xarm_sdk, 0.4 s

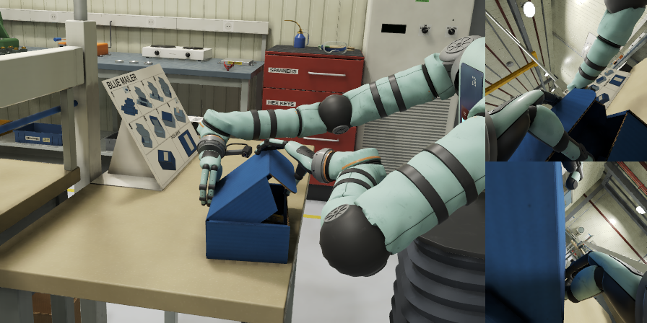R 581 1 861, -5 42 -91, -10 90 42, 7, tips 12 29 105, 17 49 105, 3 49 105. L 453 -33 930, 66 -32 -68, -62 30 -73, 81, tips 13 12 103, 18 -95 102, 4 -90 105. Base. Camera 317 976 1255, 19 -94 -29, -98 -21 4
right.set_servo_cartesian([580.7, 0.5, 861.2, 155.1, -0.1, -173.9])
right.set_gripper_position(79)
right.move_thumb(11.9, 29.0, 105.1)
right.move_index(16.9, 49.3, 105.3)
right.move_middle(3.3, 48.8, 105.3)
left.set_servo_cartesian([452.6, -32.8, 930.1, -133.1, 0.0, -115.7])
left.set_gripper_position(850)
left.move_thumb(13.4, 11.5, 102.8)
left.move_index(18.3, -94.8, 101.9)
left.move_middle(3.8, -90.1, 105.0)
base.move(0.0, 0.0, 0.0)

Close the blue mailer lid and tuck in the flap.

right.set_servo_cartesian([579.6, 0.4, 860.7, 155.1, 0.0, -173.7])
right.set_gripper_position(75)
right.move_thumb(13.0, 30.0, 104.1)
right.move_index(19.0, 49.3, 105.3)
right.move_middle(3.3, 48.4, 105.1)
left.set_servo_cartesian([458.9, -32.1, 927.5, -133.7, 0.1, -115.8])
left.set_gripper_position(845)
left.move_thumb(9.3, 13.6, 100.3)
left.move_index(17.0, -93.0, 100.9)
left.move_middle(3.8, -97.1, 101.0)
base.move(-0.1, -0.1, 0.0)
